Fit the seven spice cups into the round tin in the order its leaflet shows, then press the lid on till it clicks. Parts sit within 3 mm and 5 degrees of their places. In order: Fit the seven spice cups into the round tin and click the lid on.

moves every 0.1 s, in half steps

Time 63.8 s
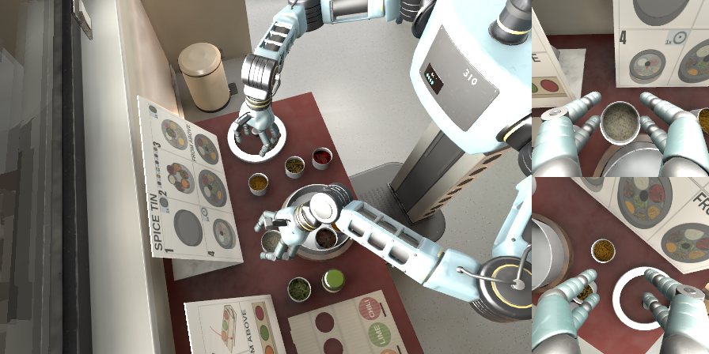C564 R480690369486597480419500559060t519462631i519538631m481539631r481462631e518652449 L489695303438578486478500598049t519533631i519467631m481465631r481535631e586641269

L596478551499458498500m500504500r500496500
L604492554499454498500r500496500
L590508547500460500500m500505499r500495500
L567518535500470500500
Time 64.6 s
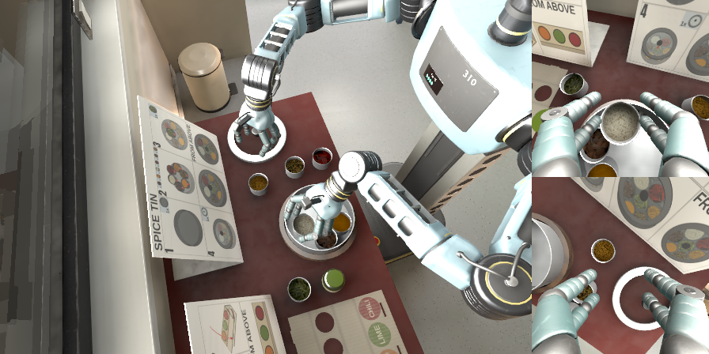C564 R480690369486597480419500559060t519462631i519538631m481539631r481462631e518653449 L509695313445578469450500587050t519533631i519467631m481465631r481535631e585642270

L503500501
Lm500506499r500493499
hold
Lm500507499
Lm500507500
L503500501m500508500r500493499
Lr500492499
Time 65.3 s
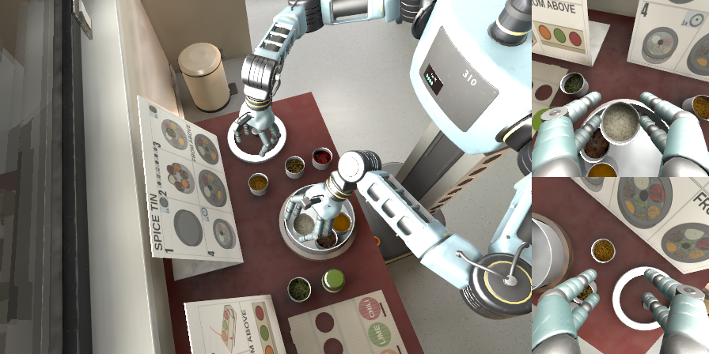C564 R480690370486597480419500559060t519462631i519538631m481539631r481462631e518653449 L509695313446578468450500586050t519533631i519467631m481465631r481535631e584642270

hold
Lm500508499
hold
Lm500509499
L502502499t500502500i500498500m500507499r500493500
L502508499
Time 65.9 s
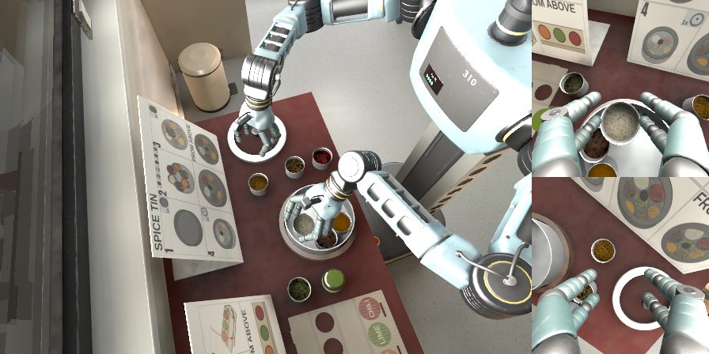C564 R480690370486597480419500559060t519462631i519538631m481539631r481462631e518653449 L509696313446578468450500586050t519533631i519467631m481466631r481535631e584642270

L501522497r500494500
L502538499m500506499
L503552497
L504558494r500493499
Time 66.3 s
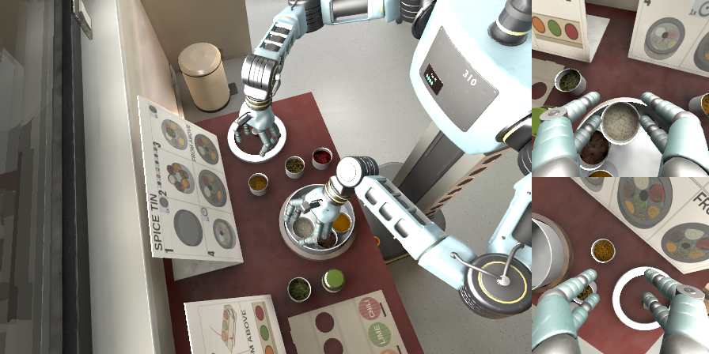C564 R480690370486597480419500559060t519462631i519538631m481539631r481462631e518653449 L509702312446578468450500586053t519535631i519465631m481466631r481535632e584644270

L504556494
L504542494
L505526496r500494499
L504512498
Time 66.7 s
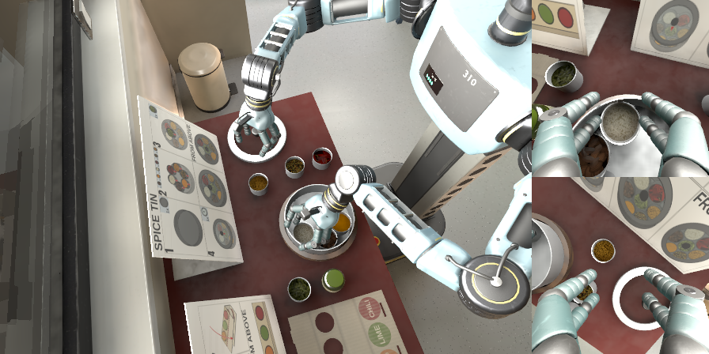C564 R480690369486597480419500559060t519462631i519538631m481539631r481462631e518653449 L509709311446578468450500586053t519535631i519465631m481465631r481535631e585648270

Lm500505499
hold
Lr500494499
hold
hold
Lr500495499
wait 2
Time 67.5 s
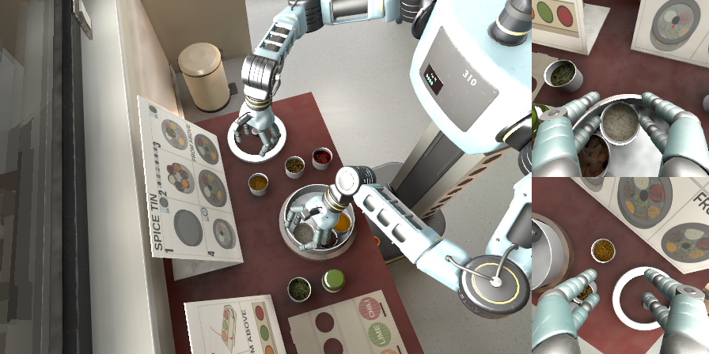C564 R480690370486597480419500559060t519462631i519538631m481539631r481462631e518653449 L509709311446578468450500586053t519535631i519465631m481465631r481535631e585648270

hold
Lt500504500i500496500m500502499r500499499
Lm500501499r500500499
Lt500503500m500500499r500501499
Lr500501500
Lm500499500
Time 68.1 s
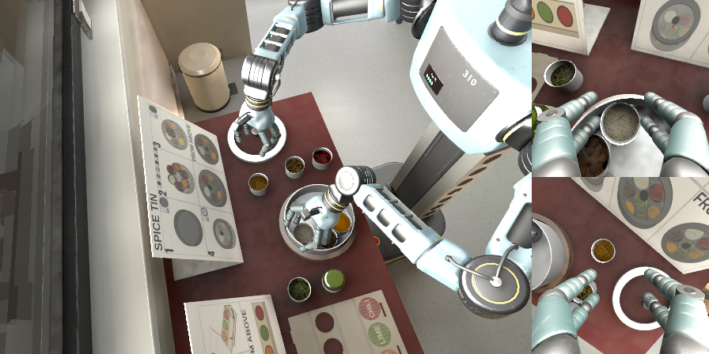C564 R480690370486597480419500559060t519462631i519538631m481539631r481462631e518653449 L509709311446578468450500586060t519538631i519462631m481464630r481537631e585648270

L503498501r500501501
Lm500498501r500502501
Lm500498501
L503492501m500498501
L505482502
L507464506501502502500
L509448509501504502500
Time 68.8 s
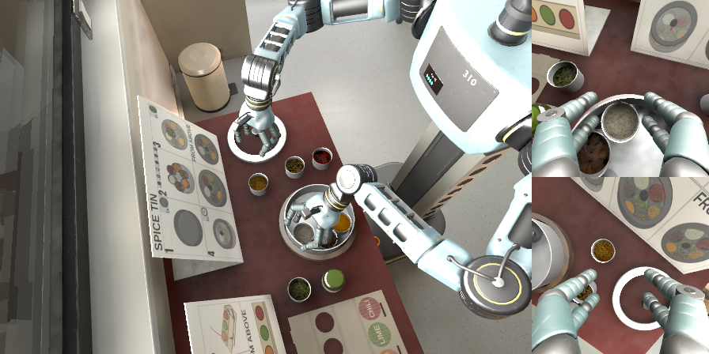C564 R480690370486597480419500559060t519462631i519538631m481539631r481462631e518653449 L509707311446578468450500586060t519538631i519462631m481461631r481539631e585647270

L511442524500512500500e502472495
L513452547500524500500e497476499
L519470579500540500500e488482508
L526486614500556500500
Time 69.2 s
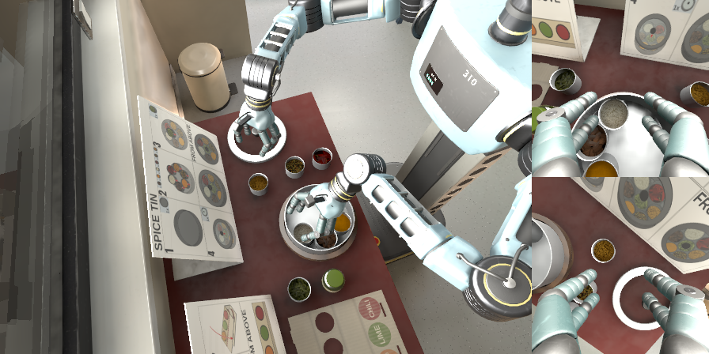C564 R480690370486597480419500559060t519462631i519538631m481539631r481462631e518653449 L511699317442578475459500591060t519538631i519462631m481461631r481539631e585643269

L534494641500570500500
L541496657500578500500
L545498666500582500500
L549500669500584500500
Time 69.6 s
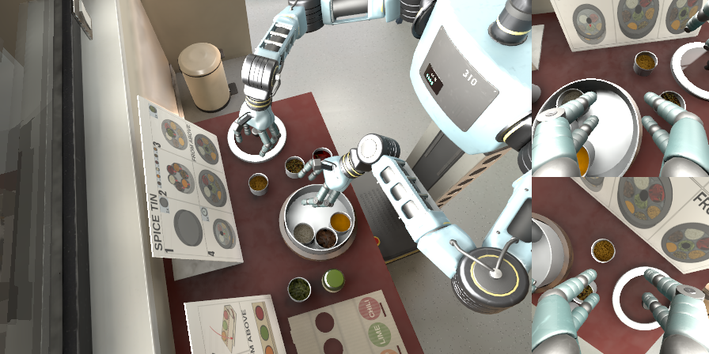C564 R480690370486597480419500559060t519462631i519538631m481539631r481462631e518653449 L516698341437578498498500600060t519538631i519462631m481461631r481539631e581643273

L547500661500580500500e453494541
L543500647502574499500
L536502622503562501500
L528506590503546501500
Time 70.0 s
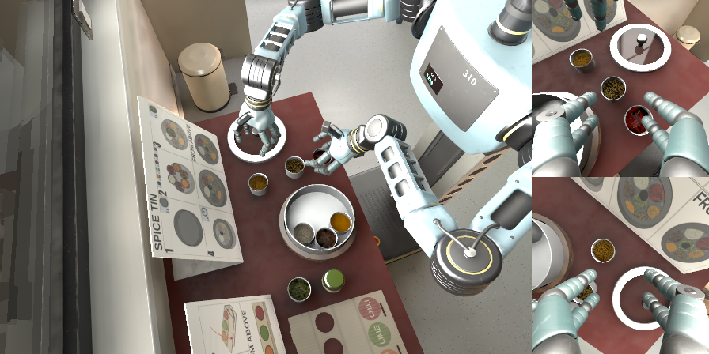C564 R480690370486597480419500559060t519462631i519538631m481539631r481462631e518653449 L523699366442578523538501592060t519538631i519462631m481461631r481539631e573643280

L520510557502530499500
L511508528502516499500
hold
hold
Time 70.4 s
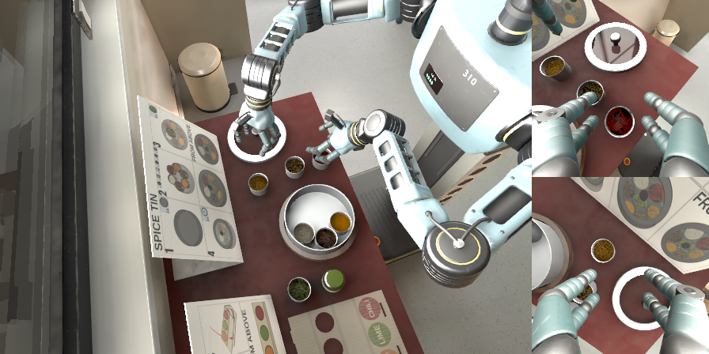C564 R480690370486597480419500559060t519462631i519538631m481539631r481462631e518653449 L525700373445578531550500587060t519538631i519462631m481461631r481539631e571643283

hold
hold
hold
L502510499t500504500i500496500m500496500r500504500
L502524499
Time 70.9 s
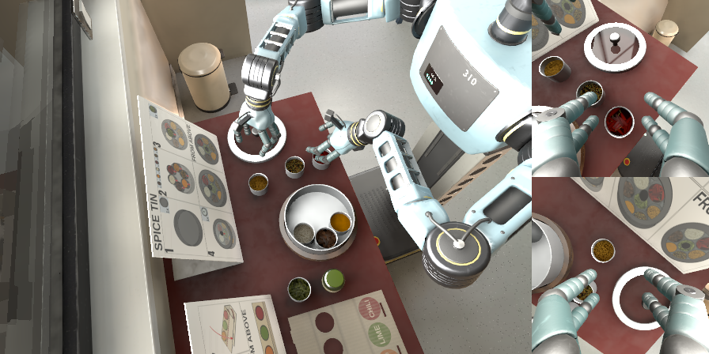C564 R480690370486597480419500559060t519462631i519538631m481539631r481462631e518653449 L525700373445578532550500586061t519539631i519461631m481461631r481539631e571644282

L502546499500498500500
L502562499
L502562499
L502550499
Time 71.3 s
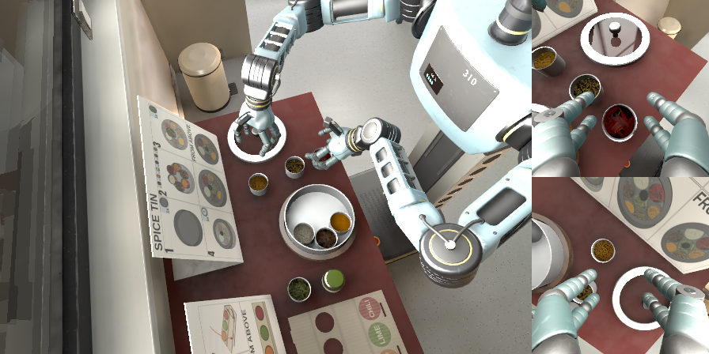C564 R480690370486597480419500559060t519462631i519538631m481539631r481462631e518653449 L525709373445578531550500587068t519542631i519458631m481458631r481542631e571649283

L502530499
hold
hold
hold
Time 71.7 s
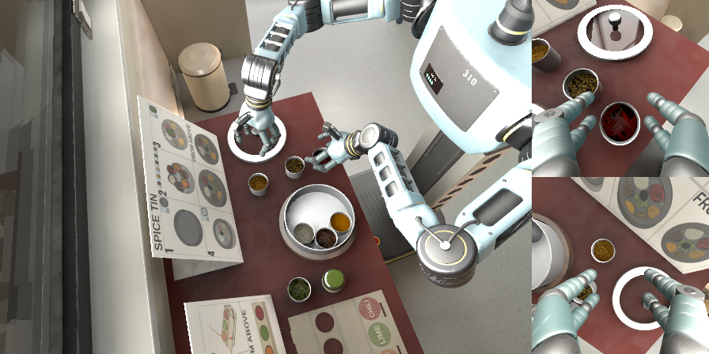C564 R480690370486597480419500559060t519462631i519538631m481539631r481462631e518653449 L525713373445578531549500587068t519542631i519458631m481458631r481542631e571651284

hold
Lt500495500i500505500m500505500r500495500
L504500498
Lt500495500
Lt500495500i500505500m500505500r500495500
Lt500496500i500505500m500505500r500495500
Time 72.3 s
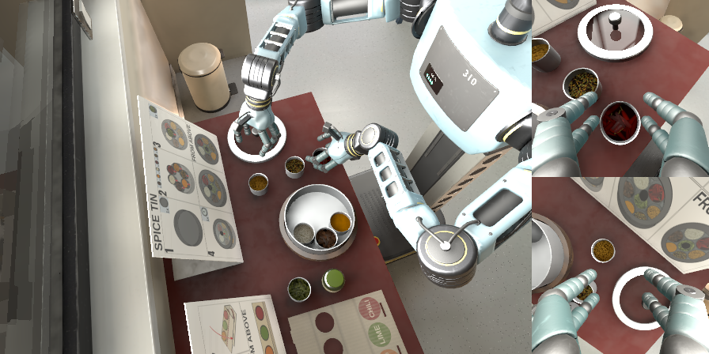C564 R480690370486597480419500559060t519462631i519538631m481539631r481462631e518653449 L525713373445578531549500587059t519537631i519462631m481462631r481538631e572651284

Lt500493500i500511499m500511499r500489499
Lt500484497i500524494m500525494r500475494
L502496499t500480495i500530491m500531491r500469491
L502488499t500504501i500494501m500501500r500499500
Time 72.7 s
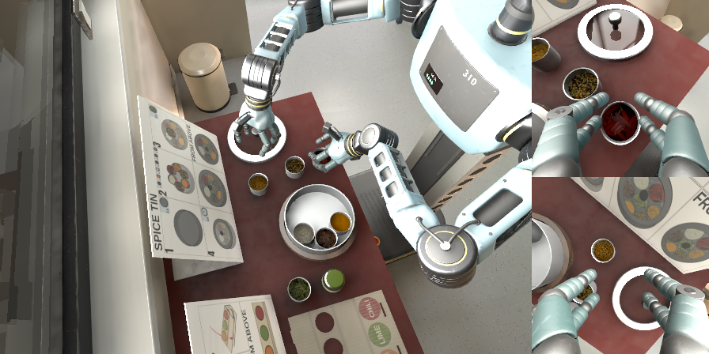C564 R480690370486597480419500559060t519462631i519538631m481539631r481462631e518653449 L525713373445578531549500587032t519525630i519478629m481466631r481534631e572651284

L502474499r500499500
L500448496t500514503m500501500
L498422490
L488408468m500503500r500497500e515432471
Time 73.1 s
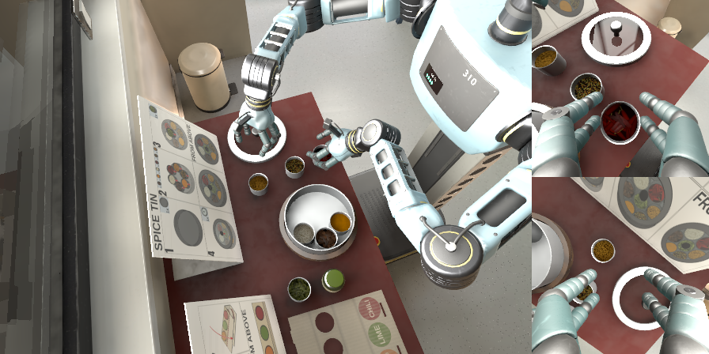C564 R480690370486597480419500559060t519462631i519538631m481539631r481462631e518653449 L525706372445578531549500587048t519533631i519468631m481465631r481535631e572648282

L477408445m500504500e534430454
L461428410r500496500
L449450380
L441474357m500504500r500495500
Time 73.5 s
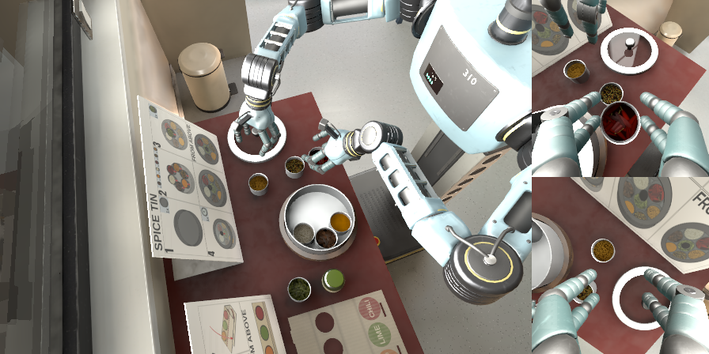C564 R480690370486597480419500559060t519462631i519538631m481539631r481462631e518653449 L521695363445578531550500587050t519533631i519467631m481465631r481535631e579638274

L438486350500500500500m500505500
L441496357m500505499r500495499
L447502375m500506499r500494499
L460512404
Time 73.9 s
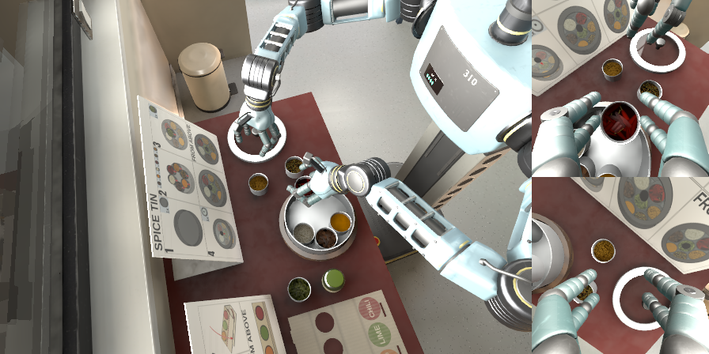C564 R480690369486597480419500559060t519462631i519538631m481539631r481462631e518653449 L510693338446578532550500587050t519533631i519467631m481465631r481535631e591636265

L474518433m500506499
L485516463r500494499
Lm500507499r500493499
hold
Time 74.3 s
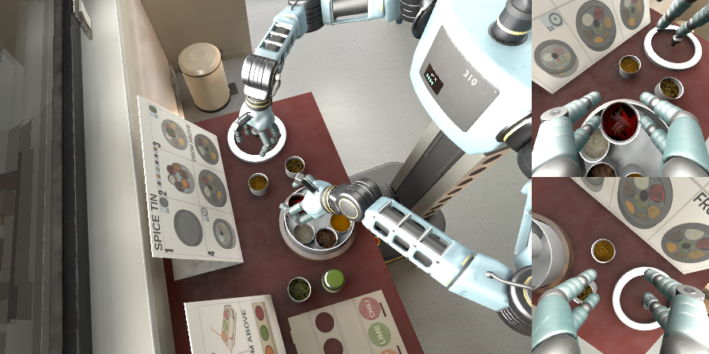C564 R480690369486597480419500559060t519462631i519538631m481539631r481462631e518653449 L506695329445578532550500587050t519533631i519467631m481465631r481535631e594637264

hold
L503500501
Lm500508499r500492499
hold
Lt500502500i500498500m500506499r500494499
L503506503
L502514504
